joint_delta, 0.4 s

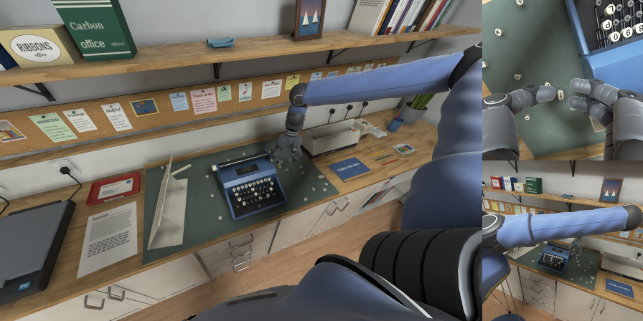R joints 112 63 -129 112 -69 3 68, 649 -467 141, -1 1 -100, 36 93 0, 19, tips 0 -22 158, 15 20 160, -15 20 160. Torso joints 766. Base. Head -20 45. Camera 132 -36 784, 66 -24 -71, -34 -94 0

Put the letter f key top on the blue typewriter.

R425519529440522472515501t500500500i500500500m500500500 B500500500 E500500
